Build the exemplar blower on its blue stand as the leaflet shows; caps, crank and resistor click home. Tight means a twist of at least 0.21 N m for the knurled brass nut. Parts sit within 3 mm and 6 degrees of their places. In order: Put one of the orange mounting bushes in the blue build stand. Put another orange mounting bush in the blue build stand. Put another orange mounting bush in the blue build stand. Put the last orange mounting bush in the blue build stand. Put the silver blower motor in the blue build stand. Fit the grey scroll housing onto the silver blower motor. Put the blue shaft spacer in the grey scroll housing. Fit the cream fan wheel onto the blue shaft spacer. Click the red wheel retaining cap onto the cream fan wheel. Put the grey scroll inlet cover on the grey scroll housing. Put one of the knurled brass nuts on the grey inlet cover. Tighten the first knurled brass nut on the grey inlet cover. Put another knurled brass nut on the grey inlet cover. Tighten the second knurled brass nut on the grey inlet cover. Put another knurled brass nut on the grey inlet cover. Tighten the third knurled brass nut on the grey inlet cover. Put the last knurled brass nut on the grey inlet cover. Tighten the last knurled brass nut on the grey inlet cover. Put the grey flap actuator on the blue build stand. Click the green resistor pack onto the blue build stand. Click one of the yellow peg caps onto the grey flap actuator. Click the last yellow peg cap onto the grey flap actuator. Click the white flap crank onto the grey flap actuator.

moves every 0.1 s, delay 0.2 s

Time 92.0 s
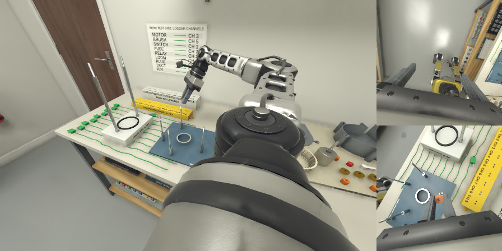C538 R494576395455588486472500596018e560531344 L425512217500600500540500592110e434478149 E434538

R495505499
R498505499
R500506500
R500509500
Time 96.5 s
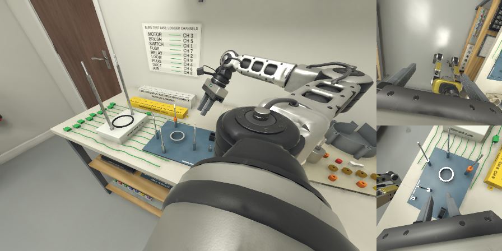C538 R514576372455588487472500596030e581530323 L425512217500600500540500592110e432478150 E434538

B443500500
B439500499
B435500499
B432500499
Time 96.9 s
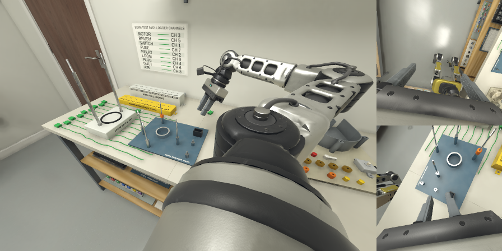C538 R514576372455588487472500596030e579530324 L425512217500600500540500592110e431478150 E434538

B429500499
B428500499
B427500499
B427500499
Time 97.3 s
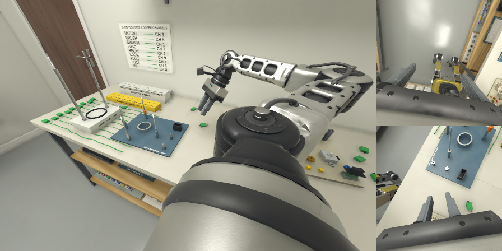C538 R514576372455588487472500596030e582530322 L425512217500600500540500592110e434478149 E434538

B428500499
B430500499
B433500500
B437500500
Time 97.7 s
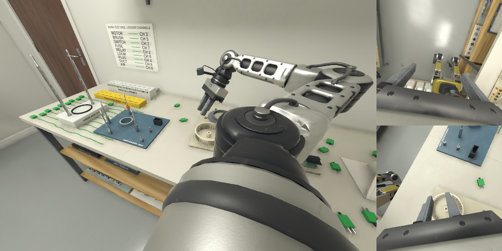C538 R513576372455588487472500596030e579530324 L425512217500600500540500592110e430478151 E434538

B441500499
B446500499
B452500499
B459500500
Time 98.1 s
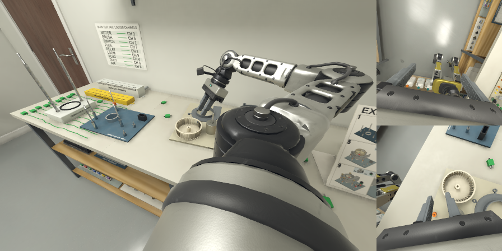C538 R513576372455588487472500596030e579530324 L425512217500600500540500592110e431478150 E434538

B466500500
B473500500
B481500499
B489500499
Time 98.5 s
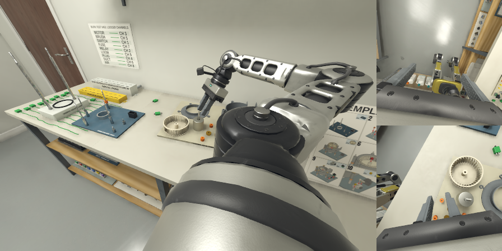C538 R513576372455588487472500596030e581530323 L425512217500600500540500592110e433478150 E434538

hold
hold
R499520501500500500506
R500539501
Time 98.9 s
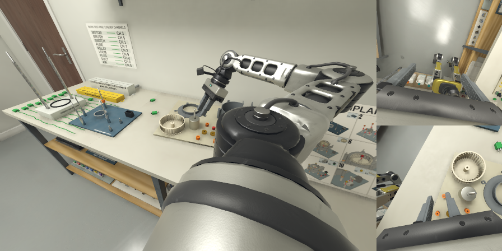C538 R513576372455588487472500596030e582530322 L425512217500600500540500592110e434478149 E434538

R500548500500499500500
R500546500e497508506
R500542501e496509506 Le500500501
R500536501e495509506
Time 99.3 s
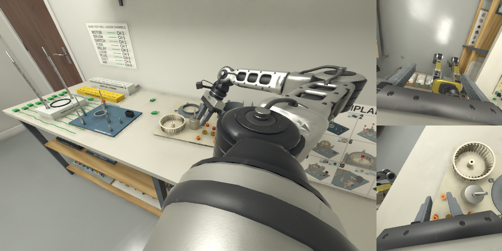C538 R513592372455588486471500596036e582531323 L425512217500600500540500592110e434478149 E434538

R500527501
R500519500
R500510500
hold
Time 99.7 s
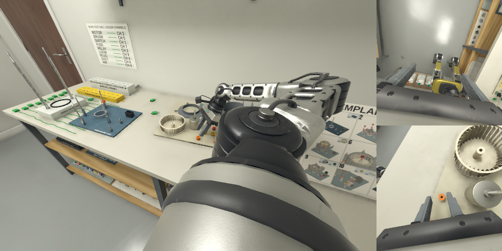C538 R513605372455588486471500596036e580535326 L425512217500600500540500592110e434478149 E434538

R500500500
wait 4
R501500500
hold
hold
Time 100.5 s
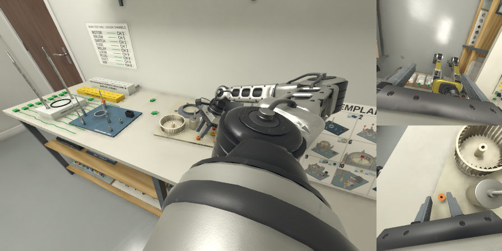C538 R513608372455588487471500596036e580535326 L425512217500600500540500592110e434478149 E434538

hold
R498510501
R496520502
R496519502
R498512501
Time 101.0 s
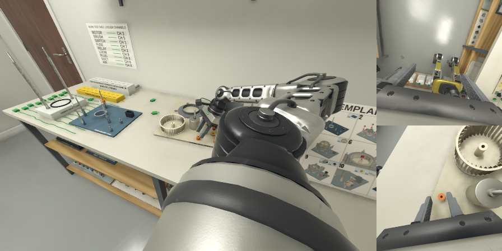C538 R513609373455588487471500596036e579535327 L425512217500600500540500592110e434478149 E434538

R500505500
hold
hold
R500500500500500500464
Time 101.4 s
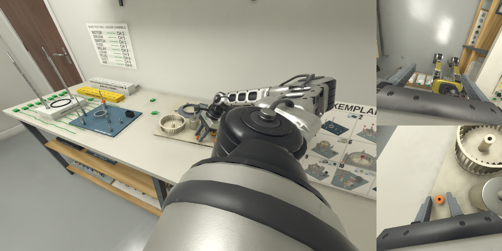C538 R512615373455588486471500596036e577536329 L425512217500600500540500592110e434478149 E434538

hold
hold
hold
hold
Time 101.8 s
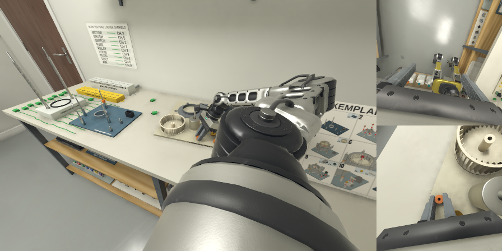C538 R512615373455588486471500596018e577536329 L425512217500600500540500592110e434478149 E434538

hold
R499491500
R499475500
R490464499e503494497
R474462499e497496504
R461464499e489496514
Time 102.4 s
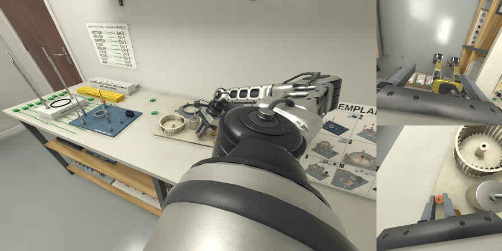C538 R512608373455588487471500596018e578535328 L425512217500600500540500592110e434478149 E434538

R456465499e484496518
R455467499e481498520
R455467499e479499521
R457469499
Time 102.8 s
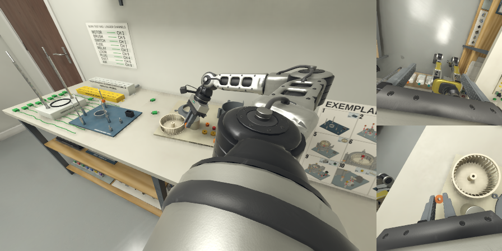C538 R496592373455588486471500596018e575533332 L425512217500600500540500592110e434478149 E434538

R459470499500501500500
R465474500
R473481500
R483488500
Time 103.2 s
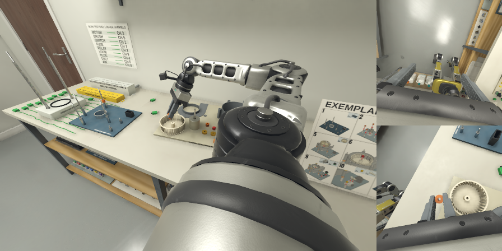C538 R480581372455588487471500596018e565532341 L425512217500600500540500592110e434478149 E434538

R493495500
hold
hold
hold
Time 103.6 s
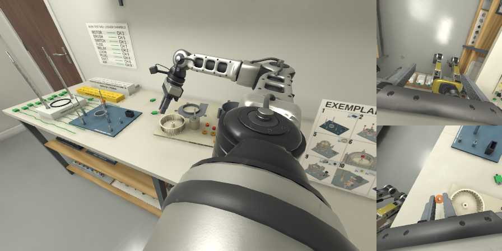C538 R472575372455588487472500596018e559532345 L425512217500600500540500592110e434478149 E434538

hold
B503500500
B510500500
B519500500
B528500500
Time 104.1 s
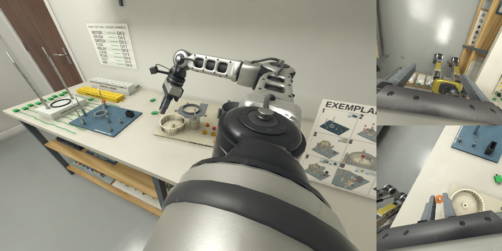C538 R472575372455588487472500596018e559532344 L425512217500600500540500592110e434478149 E434538

B535500501
B542500501
B548500501
B554500500
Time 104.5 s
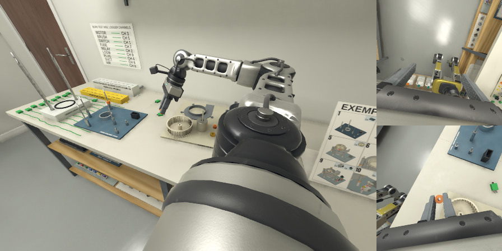C538 R472575372455588487472500596018e561532344 L425512217500600500540500592110e436478148 E434538

B559500500
B563500501
B567500501
B570500501
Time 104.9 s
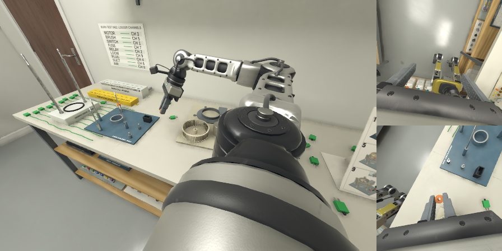C538 R472575372455588487472500596018e562532343 L425512217500600500540500592110e437478148 E434538

B572500501
B572500501
B572500500
B572500500
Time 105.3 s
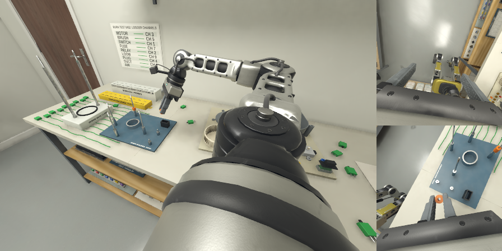C538 R472575372455588487472500596018e563532343 L425512217500600500540500592110e438478147 E434538

B571500501
B568500501
B565500501
B560500501
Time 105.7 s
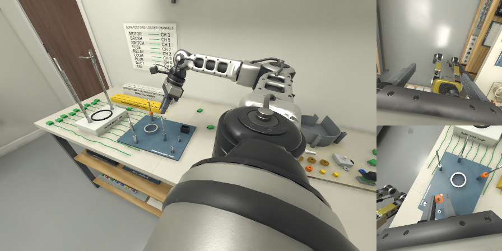C538 R472575372455588487472500596018e559532344 L425512217500600500540500592110e434478149 E434538

B555500501
B550500500
B544500500
B537500501
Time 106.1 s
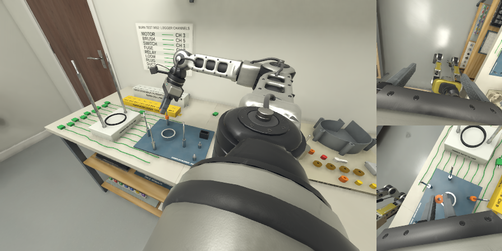C538 R472575372455588487472500596018e562532343 L425512217500600500540500592110e437478148 E434538

B529500501
B521500500
B514500500
hold
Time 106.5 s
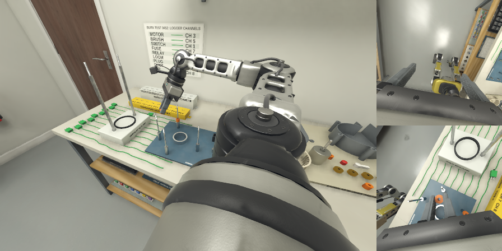C538 R472575372455588487472500596018e560532344 L425512217500600500540500592110e435478149 E434538

hold
hold
hold
hold
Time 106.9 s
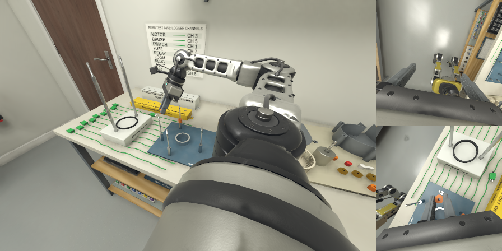C538 R472575372455588487472500596018e559532345 L425512217500600500540500592110e434478149 E434538

hold
hold
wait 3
R495502499
R491504498
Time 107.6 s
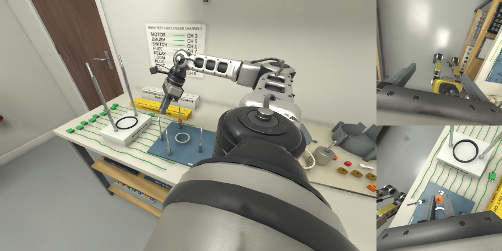C538 R472575372455588487472500596018e559532344 L425512217500600500540500592110e434478149 E434538

R488506498
R489506498
R493505499
R498505499
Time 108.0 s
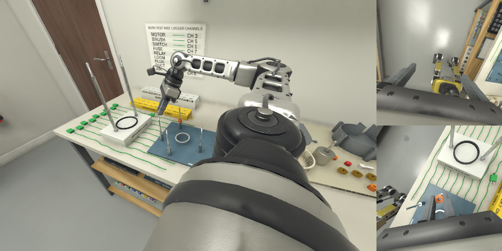C538 R469576372455588487472500596018e557532346 L425512217500600500540500592110e434478149 E434538

R500506500
R500508500
R500517500
R500527500
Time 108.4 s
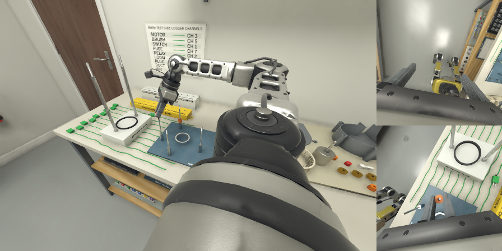C538 R467579371455588487472500596018e556532346 L425512217500600500540500592110e434478149 E434538

R500531500
R500531500
R500531500
R500531500
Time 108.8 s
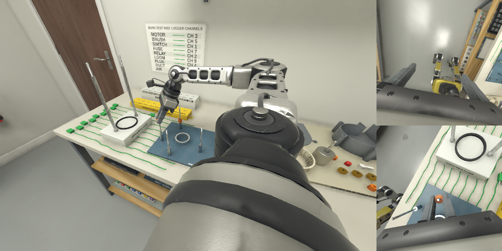C538 R467589371455588487472500596018e555532347 L425512217500600500540500592110e434478149 E434538

R500526500
R501519500
R501510500
hold
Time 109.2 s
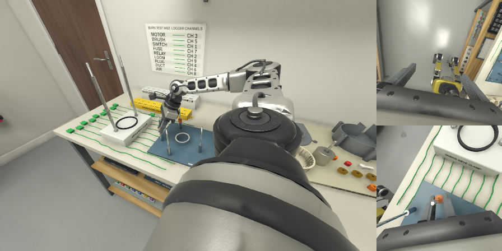C538 R467601371455588487472500596018e553532348 L425512217500600500540500592110e434478149 E434538

R500501500
hold
R500501500500500500512
hold
hold
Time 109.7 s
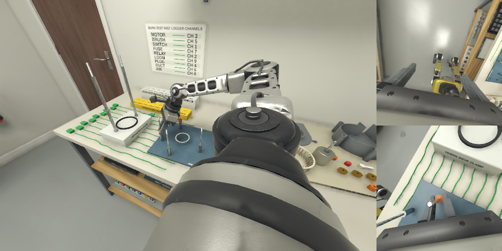C538 R467603371455588487472500596018e553532348 L425512217500600500540500592110e434478149 E434538

hold
R500498500
R500490500
R503481500
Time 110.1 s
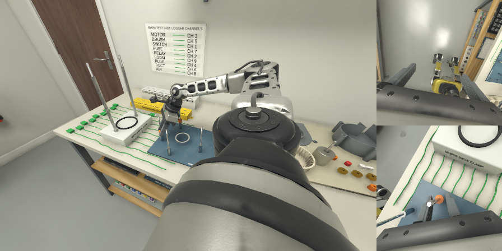C538 R467604371455588487472500596030e553532348 L425512217500600500540500592110e434478149 E434538

R518476500500501500500
R534475501500503500500e532498483
R545476501499504500500
R548480500499504500500
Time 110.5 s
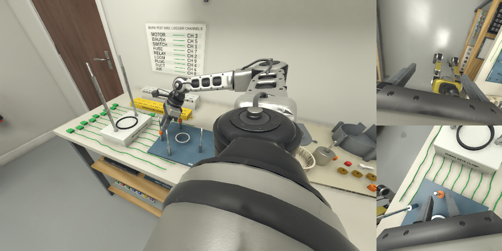C538 R470597371455588487472500596030e557531346 L425512217500600500540500592110e434478149 E434538

R549482500500503500500
R549482500500503500500
R550481500500503500500e528500469
R549481501500504499500e524501470
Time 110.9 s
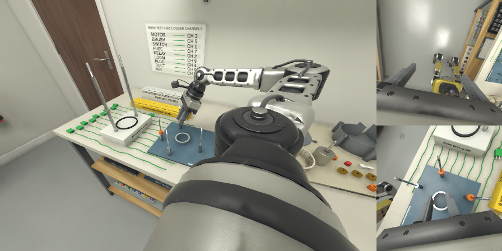C538 R492587372454588490478500598030e572530334 L425512217500600500540500592110e434478149 E434538

R546482501499504500500e520499472
R542485501499503500500e515498477
R533488500500502500500e510499483
R523491500e507498487
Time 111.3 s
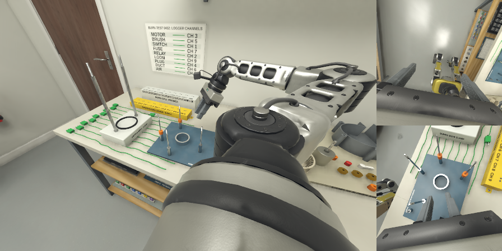C538 R513579372453588492484500599030e583529322 L425512217500600500540500592110e434478149 E434538

R512495500500501499500e504500493
hold
hold
hold
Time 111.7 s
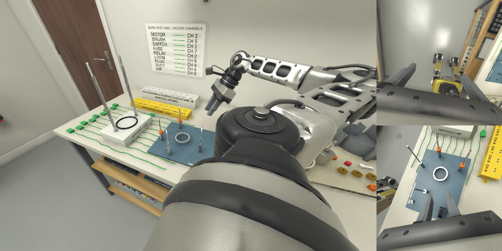C538 R521576372453588493486500599030e586529316 L425512217500600500540500592110e434478149 E434538

hold
hold
B498500500
B493500500
B485500500
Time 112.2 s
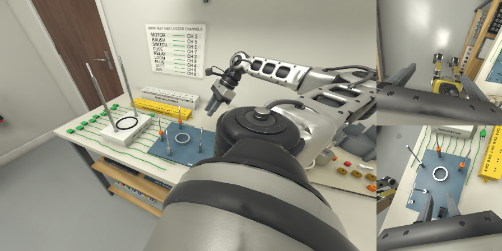C538 R521576372454588493486500599030e586530316 L425512217500600500540500592110e434478149 E434538

B477500499
B470500499
R501500500 B463500499
B456500499
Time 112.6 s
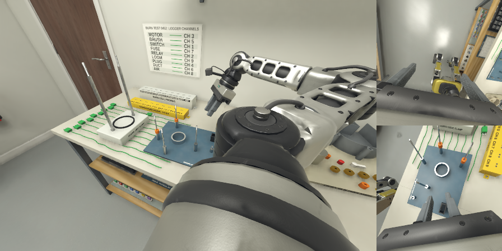C538 R521576372454589493486500599030e585530316 L425512217500600500540500592110e433478149 E434538

B450500498
B445500498
B440500498
B436500499
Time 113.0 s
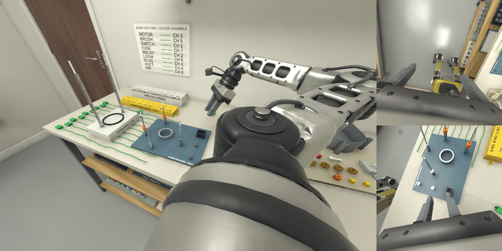C538 R521577372454589493486500599030e584530317 L425512217500600500540500592110e431478150 E434538

B433500498
B430500498
B428500498
B427500498
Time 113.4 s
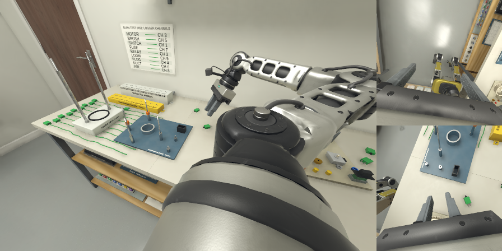C538 R521577372454588493486500599030e583530317 L425512217500600500540500592110e431478150 E434538

B426501498
B427501498
B429500498
B431500498
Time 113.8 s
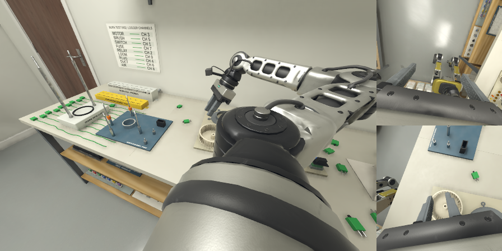C538 R521577372454588493486500599030e583530317 L425512217500600500540500592110e430478150 E434538

B434500498
B438500498
B442500498
B447500499
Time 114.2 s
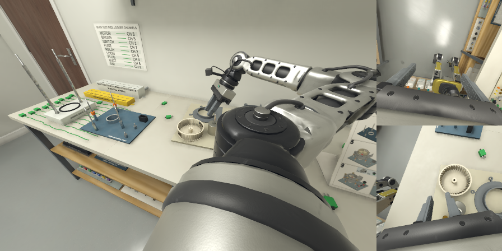C538 R521577372454588493486500599030e586530316 L425512217500600500540500592110e434478149 E434538

B453500499
B460500499
B467500499
B474500499
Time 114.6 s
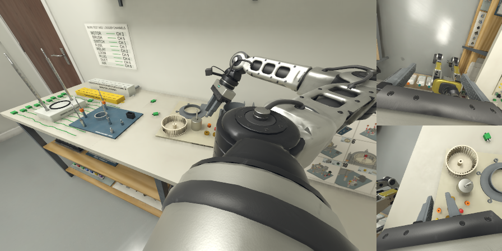C538 R521576372454588493486500599030e584530317 L425512217500600500540500592110e432478150 E434538

B481500499
B489500500
hold
hold
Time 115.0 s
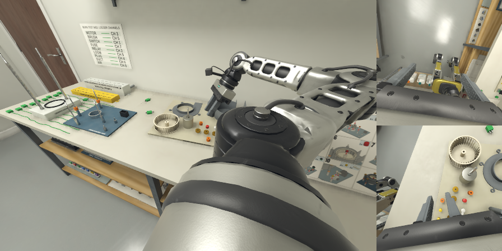C538 R521576372454588493486500599030e585530316 L425512217500600500540500592110e433478149 E434538

hold
hold
hold
hold
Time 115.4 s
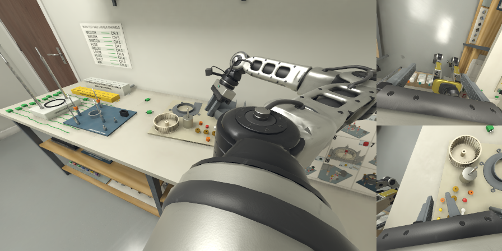C538 R521577372454588493486500599030e587530316 L425512217500600500540500592110e434478149 E434538

R502519500500500500506
R505539499
R506548499
R506546499e500513500 Le500500500
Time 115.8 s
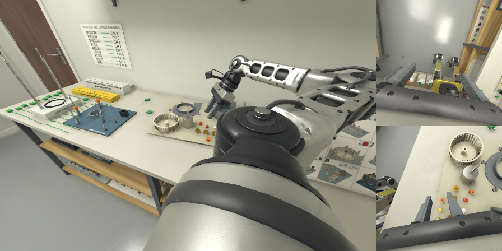C538 R521582372454588493486500599036e586530316 L425512217500600500540500592110e434478149 E434538

R505542499
R504537499
R502528500
R501519500
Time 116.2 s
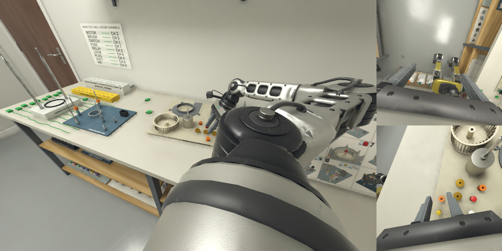C538 R524601371454588493486500599036e586535316 L425512217500600500540500592110e434478149 E434538

R500509500
R500503500
R500500500
hold
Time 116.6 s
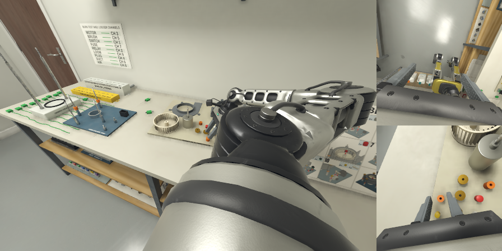C538 R524608371454588493486500599036e586537317 L425512217500600500540500592110e434478149 E434538

R500501500
R500510500
R499520501
R500519500e498509502
R500512500
hold
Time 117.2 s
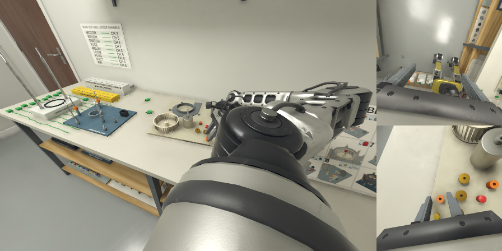C538 R524611371454588493486500599036e585538318 L425512217500600500540500592110e434478149 E434538

hold
hold
R500500500
hold
R499501501
